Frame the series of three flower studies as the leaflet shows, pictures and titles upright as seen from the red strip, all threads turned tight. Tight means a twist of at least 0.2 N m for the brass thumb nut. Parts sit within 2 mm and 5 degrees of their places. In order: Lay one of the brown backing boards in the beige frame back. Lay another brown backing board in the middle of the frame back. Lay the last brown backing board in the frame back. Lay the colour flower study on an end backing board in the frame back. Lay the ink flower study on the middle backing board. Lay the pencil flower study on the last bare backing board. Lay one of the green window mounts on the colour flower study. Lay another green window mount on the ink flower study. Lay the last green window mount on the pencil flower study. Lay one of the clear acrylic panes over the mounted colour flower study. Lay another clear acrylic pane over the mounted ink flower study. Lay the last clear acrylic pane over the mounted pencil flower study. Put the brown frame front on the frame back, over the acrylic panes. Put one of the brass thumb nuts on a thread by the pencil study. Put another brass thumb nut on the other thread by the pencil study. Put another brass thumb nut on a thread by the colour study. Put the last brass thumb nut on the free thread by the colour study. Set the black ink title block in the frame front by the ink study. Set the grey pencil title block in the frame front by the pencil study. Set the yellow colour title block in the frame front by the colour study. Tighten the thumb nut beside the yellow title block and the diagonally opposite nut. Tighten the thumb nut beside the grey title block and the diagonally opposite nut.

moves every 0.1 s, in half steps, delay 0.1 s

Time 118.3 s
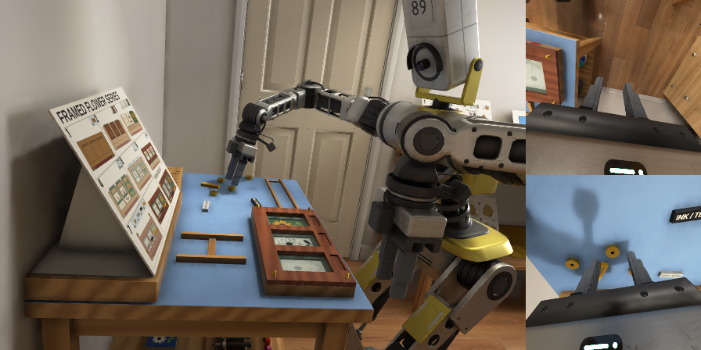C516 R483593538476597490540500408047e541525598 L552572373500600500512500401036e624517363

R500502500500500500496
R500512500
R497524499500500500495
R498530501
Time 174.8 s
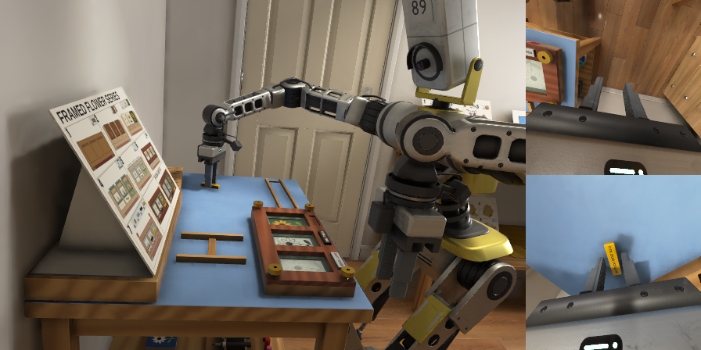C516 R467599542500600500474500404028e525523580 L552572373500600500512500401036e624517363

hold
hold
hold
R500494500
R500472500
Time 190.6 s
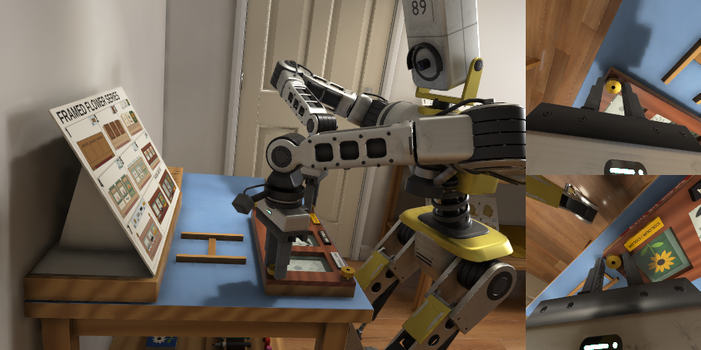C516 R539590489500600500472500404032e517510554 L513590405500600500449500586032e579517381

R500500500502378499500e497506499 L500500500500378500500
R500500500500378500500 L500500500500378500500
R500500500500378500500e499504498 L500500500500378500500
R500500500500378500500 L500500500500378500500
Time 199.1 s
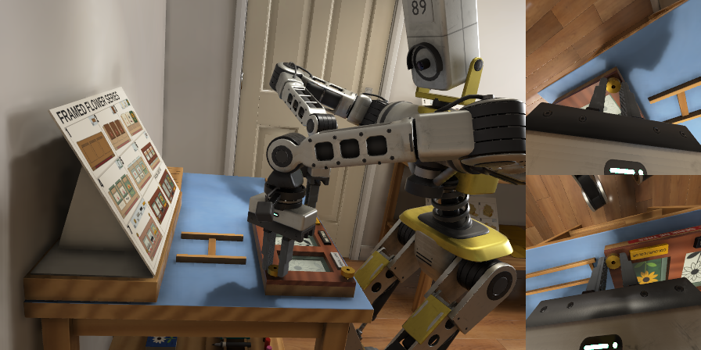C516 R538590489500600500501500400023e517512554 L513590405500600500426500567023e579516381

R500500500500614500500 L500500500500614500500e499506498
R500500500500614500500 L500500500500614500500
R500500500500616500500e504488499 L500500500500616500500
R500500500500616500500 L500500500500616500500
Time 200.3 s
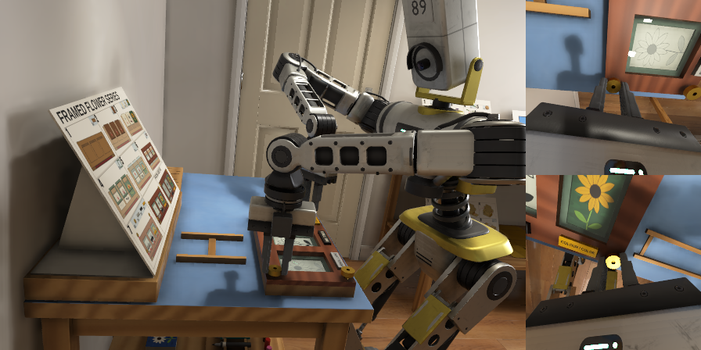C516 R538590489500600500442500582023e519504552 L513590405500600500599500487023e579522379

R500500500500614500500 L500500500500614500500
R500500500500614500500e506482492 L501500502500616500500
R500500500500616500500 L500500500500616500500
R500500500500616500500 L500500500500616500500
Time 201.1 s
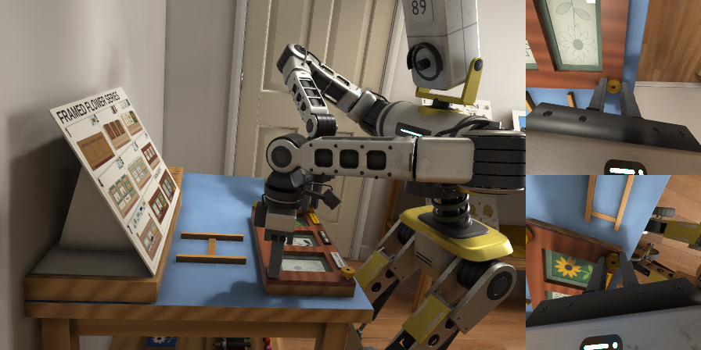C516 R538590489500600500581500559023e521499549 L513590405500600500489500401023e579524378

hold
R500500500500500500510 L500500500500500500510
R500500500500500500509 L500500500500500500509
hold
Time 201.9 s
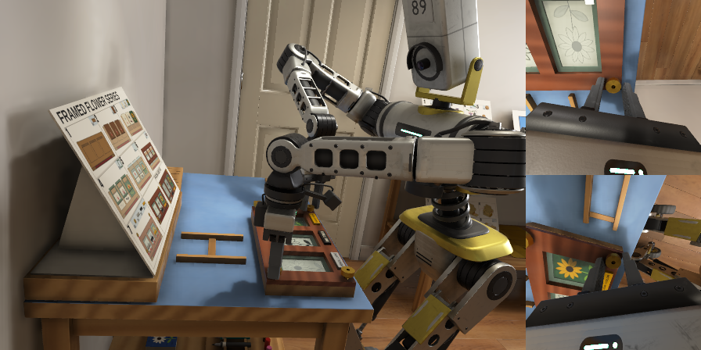C516 R538590489500600500580500559032e521499549 L513590405500600500488500401032e579524378

R500500500500384500500 L500500500500382500500e499490503
R500500500500378500500 L500500500500380500500
R500500500500378500500e495512506 L501500502500380500500
R500500500500378500500 L500500500500378500500
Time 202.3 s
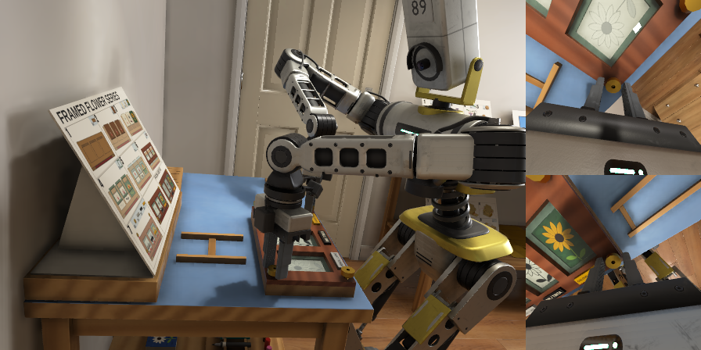C516 R538590489500600500516500599032e520503551 L513590405500600500561500421032e579523379

R500498500500378500500 L500498500500378500500
R500500500500378500500e495512504 L500500500500378500500e499488504
R500500500500378500500 L500500500500378500500
R500500500500378500500 L500500500500378500500
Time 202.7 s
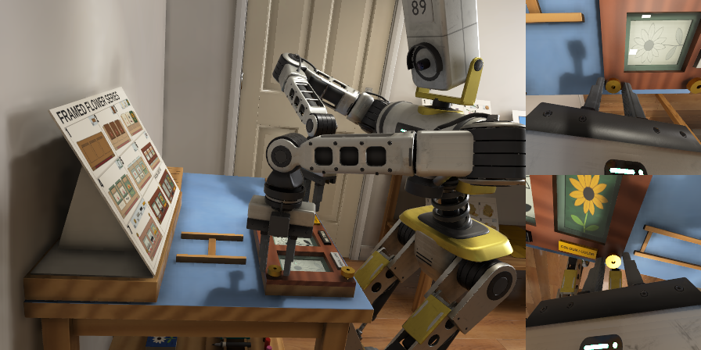C516 R538590489500600500433500574032e519505552 L513590405500600500600500498032e579521379

R500500500500378500500e497510505 L500500500500378500500
R500500500500378500500 L500500500500378500500
R500500500500378500500 L500500500500378500500
R500500500500380500500e497508503 L500500500500378500500e499484504
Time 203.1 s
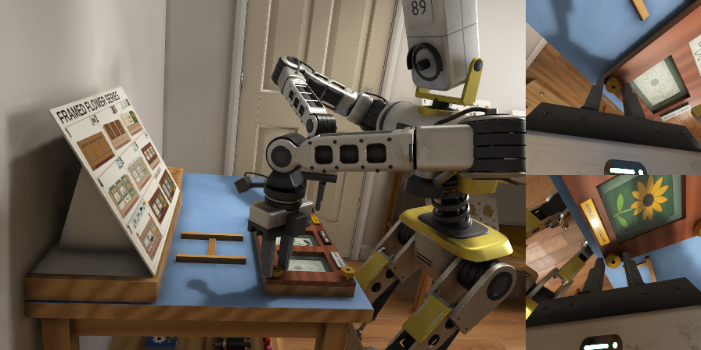C516 R538590489500600500401500483032e518509553 L513590405500600500555500584032e579520380

R500500500500380500500 L500500500500378500500
R500500500500378500500 L500498500500378500500
R500500500500378500500e497510505 L500500500500378500500
R500500500500378500500 L500500500500378500500
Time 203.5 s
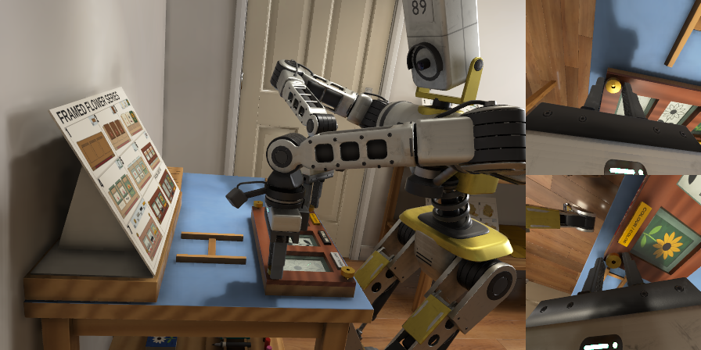C516 R538590489500600500451500413032e517511554 L513590405500600500469500595032e579517380

R500500500500378500500e499506503 L501500502500380500500
R500500500500378500500 L500500500499380498500
R500498500500378500500 L500500500500378500500e497480509
R500500500500378500500 L500500500500378500500
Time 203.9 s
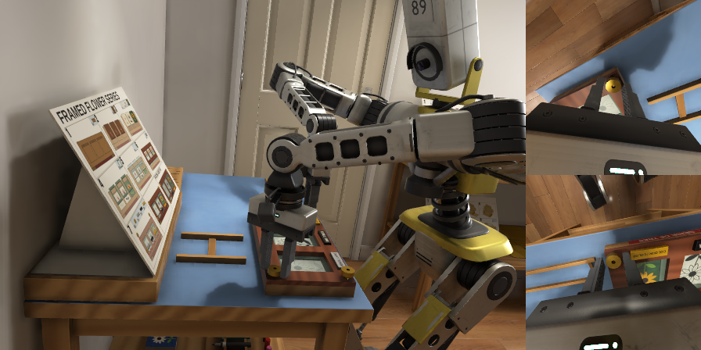C516 R538590489500600500527500404032e517512554 L513590405500600500411500546032e578515381

R500500500500378500500e499504503 L500498500500378500500
R500500500500384500500 L499500498500384500500
R500500500500414500500 L500500500500412500500
R500500500500446500485 L500500500499446498485
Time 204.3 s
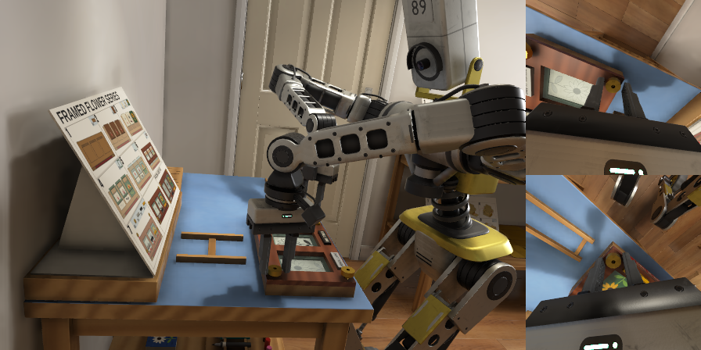C516 R538590489500600500594500467032e517514555 L513590405500600500411500453032e578511383

R500500500500474500500 L500500500499476498500
L500500500500492500500
R500500500
R500500500500508500492 L500500500500508500491
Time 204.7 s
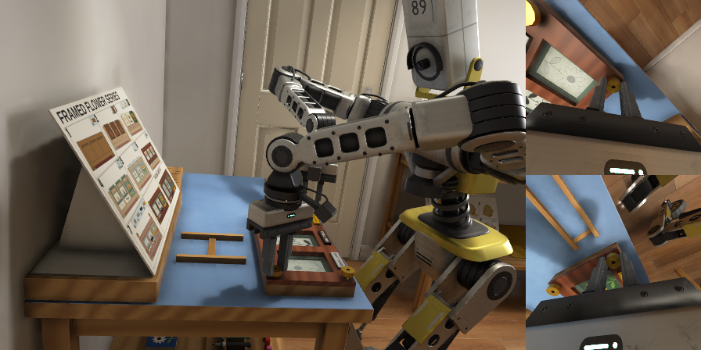C516 R538590489500600500599500483023e516514555 L513590405500600500421500439023e578511384

R500500500500548500500e503492495 L500500500500548500500
R500500500500590500500 L500500500500590500500
R500500500500610500500 L500500500500610500500
R500500500500614500500e503488495 L500500500500614500500
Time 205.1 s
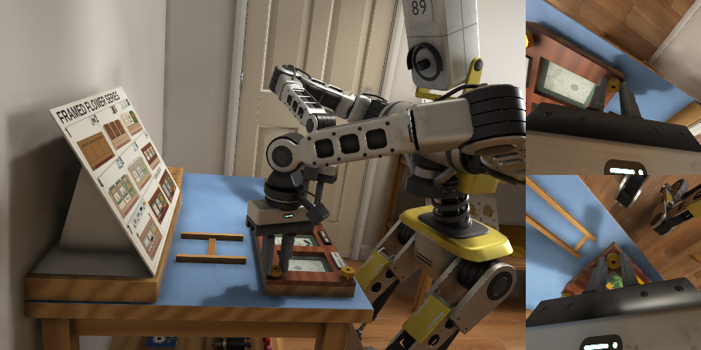C516 R538590489500600500588500452023e517513555 L513590405500600500405500469023e578512383

R500500500500616500500 L500500500500616500500
R500500500500616500500 L500500500500616500500
R500500500500616500500 L500500500500616500500
R500500500500616500500e503490497 L500500500500616500500e499508496
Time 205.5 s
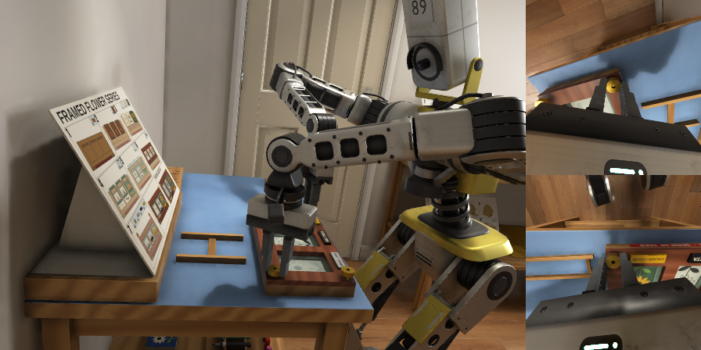C516 R538590489500600500512500401023e517512554 L513590405500600500419500559023e579516381

R500500500500614500500 L500500500500614500500
R500500500500614500500 L500500500500614500500
R500500500500616500500e503490495 L500500500500616500500
R500500500500616500500 L500500500500616500500
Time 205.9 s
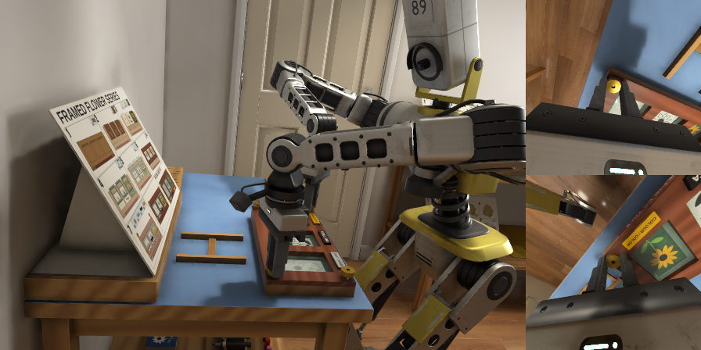C516 R538590489500600500442500418023e517510553 L513590405500600500480500598023e579518380

R500500500500616500500e503488497 L500500500500616500500
R500500500500616500500 L500500500500616500500
R500500500500616500500e504488499 L500500500500614500500e499502498
R500500500500614500500 L500500500500614500500
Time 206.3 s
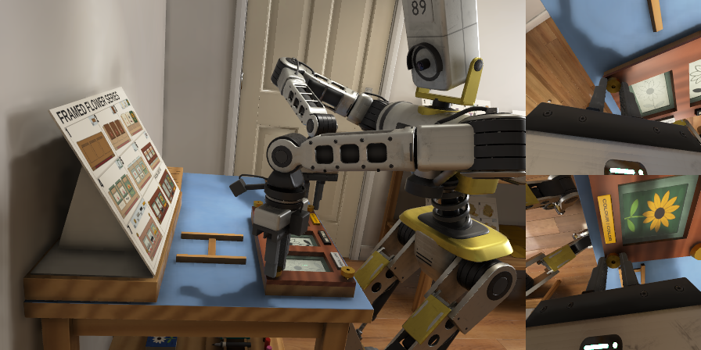C516 R538590489500600500401500490023e518508553 L513590405500600500560500580023e579520379

R500500500500614500500 L500500500500616500500
R501500502500616500500e505486496 L500500500500616500500
R501500502500616500500 L500500500500616500500
R500500500500616500500 L500500500500616500500
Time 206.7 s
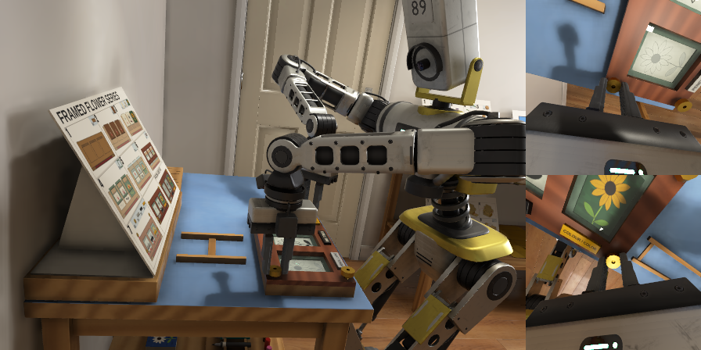C516 R538590489500600500434500575023e519505552 L513590405500600500600500497023e579522379

R500500500500616500500e505484494 L500500500500614500500
R500500500500614500500 L500500500500614500500
R500500500500614500500 L500500500500616500500
R500500500500616500500 L500500500500616500500e498502501
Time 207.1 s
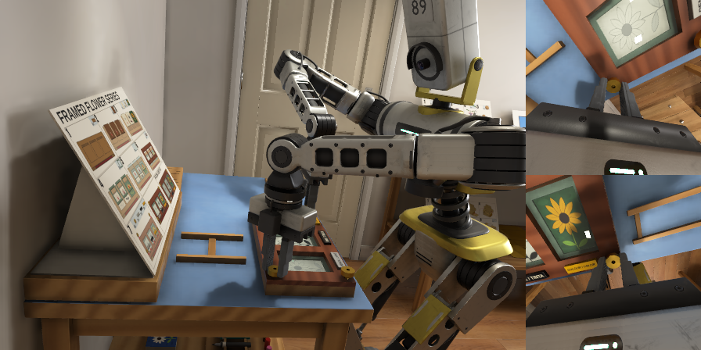C516 R538590489500600500502500600023e520503551 L513590405500600500572500431023e579523378

R500500500500616500500 L500500500500616500500
R500500500500608500500e510480491 L500500500500608500500
R500500500500568500500 L500500500500568500500
R500500500500526500500 L500500500500526500500
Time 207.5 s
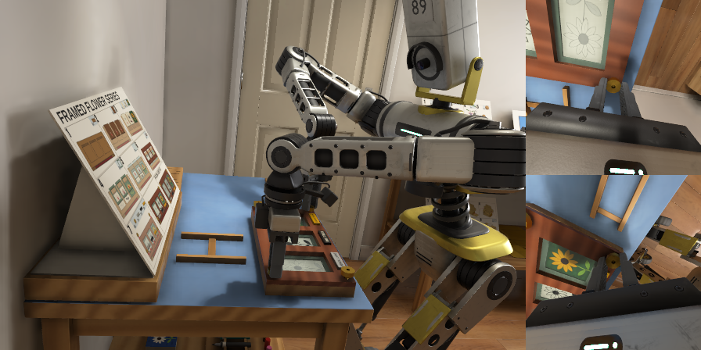C516 R538590489500600500575500566023e521499550 L513590405500600500498500400023e579524378

hold
hold
R500500500500500500510 L500500500500500500510
R500500500500500500509 L500500500500500500509
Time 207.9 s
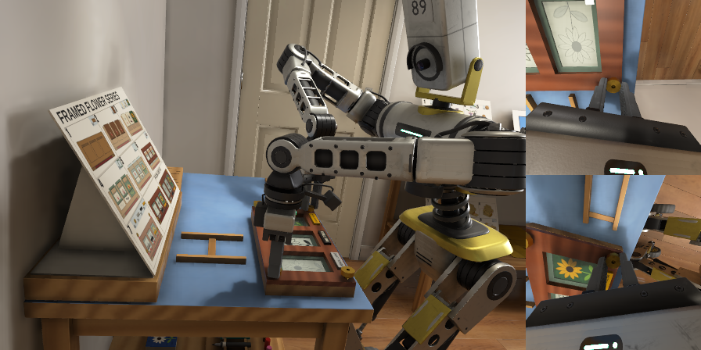C516 R538590489500600500582500557023e521499549 L513590405500600500486500401023e579525378

hold
hold
R500500500500492500500 L500500500500492500500
R500500500500452500500 L500500500500452500500
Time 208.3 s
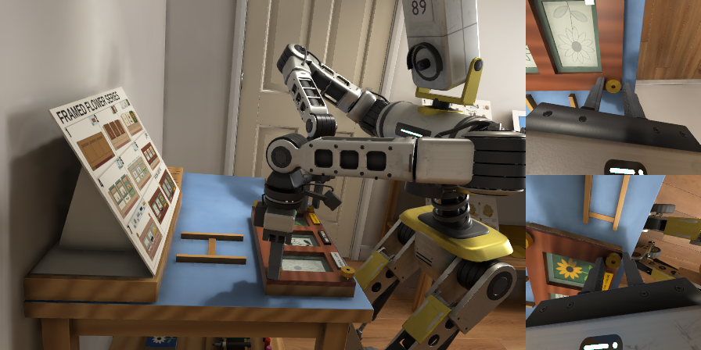C516 R538590489500600500582500557032e521499549 L513590405500600500486500401032e579525378

R500500500500410500500 L500500500498410501500
R500500500500390500500 L500500500500390500500e499488503
R500500500500386500500 L500500500500386500500
R500500500500386500500 L500498500500386500500
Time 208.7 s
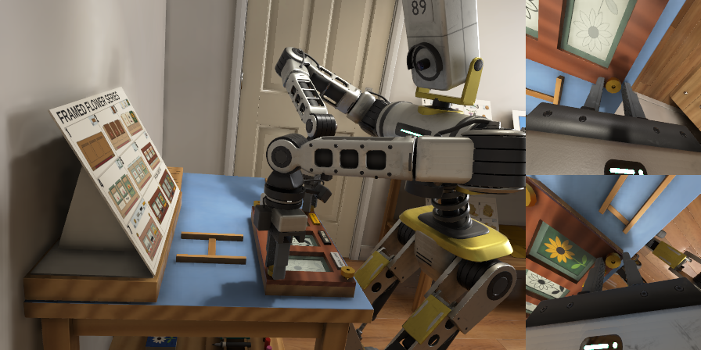C516 R538590489501600500541500591032e520501550 L513590405500600500539500408032e579524378

R500500500498386501500e497510505 L501500502500386500500
R500500500498386501500 L500500500500386500500
R500500500500386500500 L500500500500386500500
R500500500500386500500 L500500500500384500500
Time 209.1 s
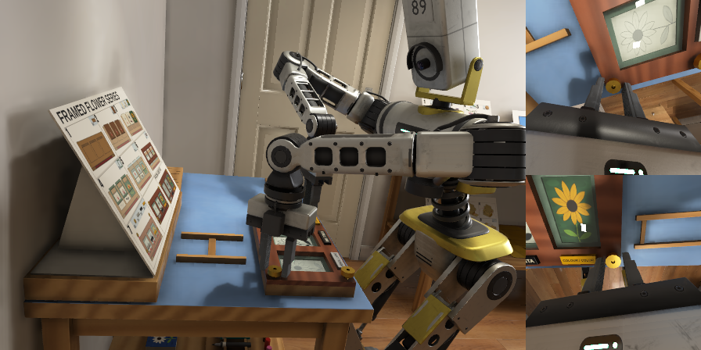C516 R538590489500600500459500591032e519504552 L513590405500600500595500468032e579522379

R500500500500386500500e497508503 L500500500500384500500e499488503
R500500500500384500500 L500500500500386500500
R500500500500384500500 L500498500500386500500
R500500500500386500500e497510505 L500500500500386500500
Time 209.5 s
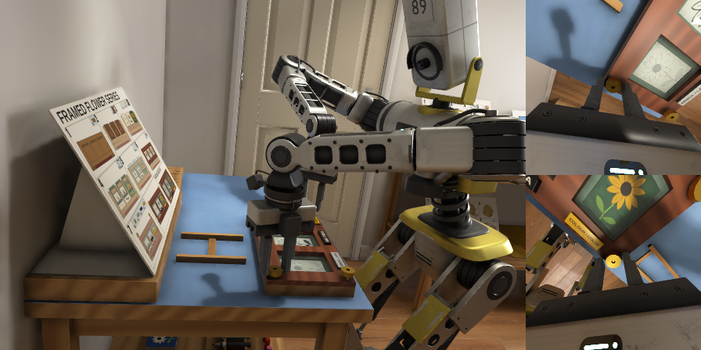C516 R538590489500600500405500530032e518507552 L513590405500600500587500549032e579520379

R500500500500386500500 L500500500500386500500
R500500500500386500500 L500500500500386500500e499486504
R500500500500386500500 L500500500500386500500
R500500500500386500500e499506503 L501498502498386501500
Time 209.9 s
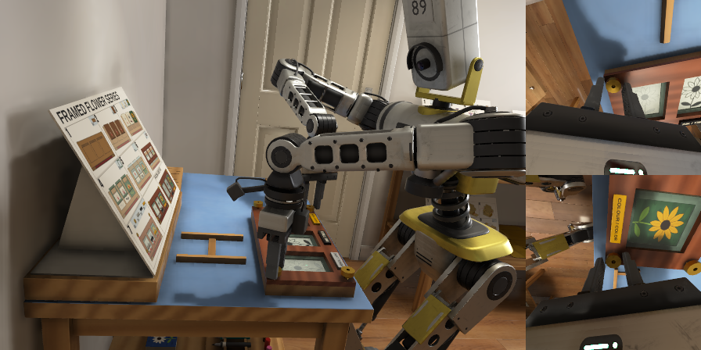C516 R538590489500600500420500441032e517510553 L513590405500600500511500599032e579518380

R500500500500386500500 L500500500500386500500
R500500500500386500500 L500500500500384500500
R500500500500384500500e498506501 L500500500500384500500
R500500500500384500500 L500500500500386500500
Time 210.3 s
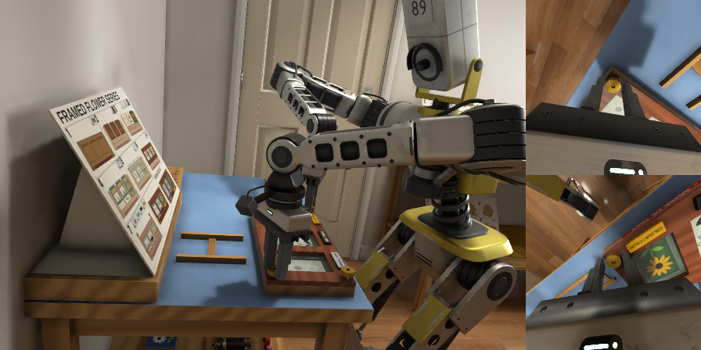C516 R538590489500600500480500402032e517512554 L513590405500600500441500581032e579517381

R500498500500392500500 L500500500500392500500
R500500500500424500500 L500500500500422500500e498486507
R500500500500458500485 L500500500500458500485
R500500500500482500500 L500500500500484500500
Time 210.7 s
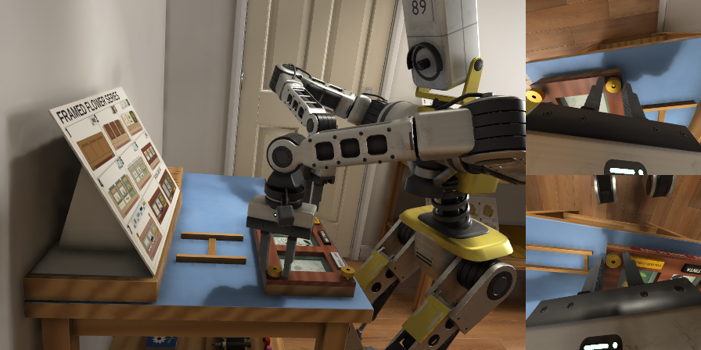C516 R538590489500600500551500414032e517513554 L513590405500600500402500521032e578514382

L500500500
hold
R500500500500508500500 L500500500500506500500
R500500500500544500492e501490497 L500500500500542500492
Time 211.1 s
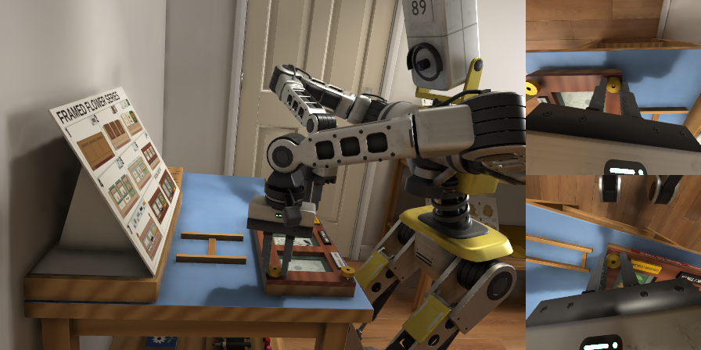C516 R538590489500600500558500418023e517513555 L513590405500600500401500514023e578514382

R500500500500584500500 L500500500500582500500
R500500500500604500500 L500500500500602500500
R500500500500608500500e502490499 L500500500500606500500
R500500500500608500500 L500500500500606500500
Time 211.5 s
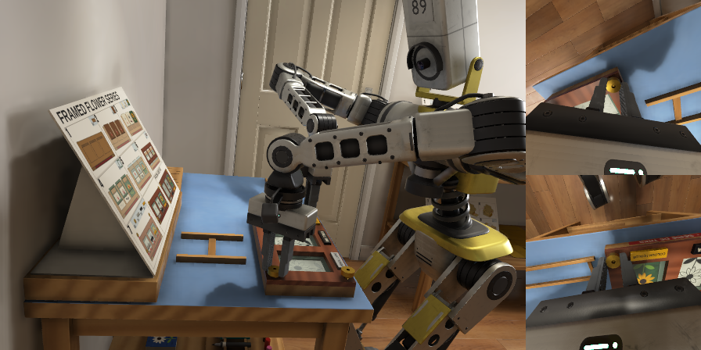C516 R538590489500600500501500400023e517511554 L513590405500600500425500566023e579516381

R500500500500608500500 L500500500500606500500
R500500500500610500500e503490495 L500500500500606500500
R500500500500610500500 L500500500500606500500
R500500500500608500500 L500500500500606500500
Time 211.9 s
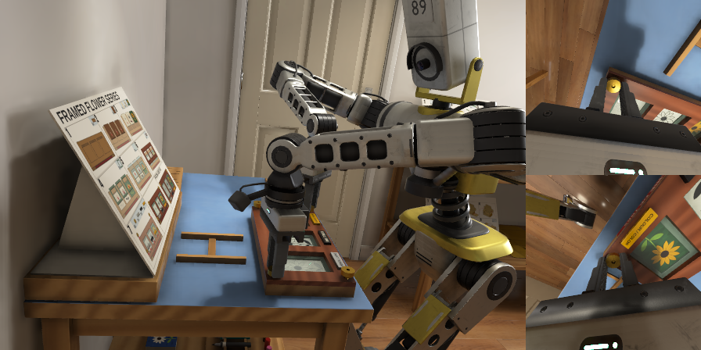C516 R538590489500600500436500423023e517510553 L513590405500600500484500599023e579518380

R500500500500608500500e504488499 L500500500500606500500e499502498
R500500500500608500500 L500500500500606500500
R500500500500608500500 L500500500500604500500
R500500500500608500500e503486497 L500500500500604500500
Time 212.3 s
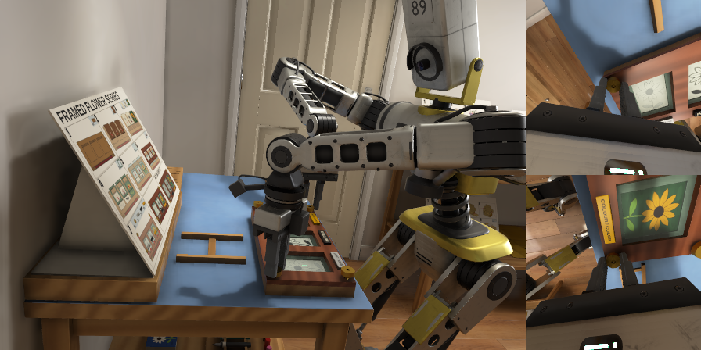C516 R538590489500600500400500492023e518508553 L513590405500600500558500582023e579519380

R500500500500608500500 L500500500500606500500
R500500500500610500500 L500500500500606500500
R500500500500610500500 L501500502500606500500
R500500500500608500500e505486496 L501500502500606500500
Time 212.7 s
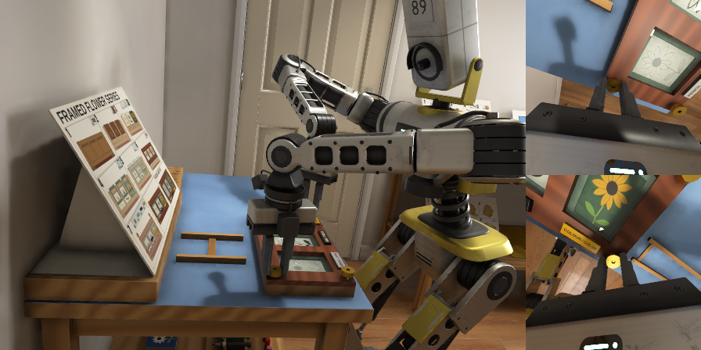C516 R538590489500600500431500573023e519506552 L513590405500600500600500509023e579522379

R500500500500604500500 L501500502500604500500
R500500500500592500500 L501500502502590499500e500500500
R500500500500574500500 L501500502502572499500
R500500500500544500500 L501500502500542500500
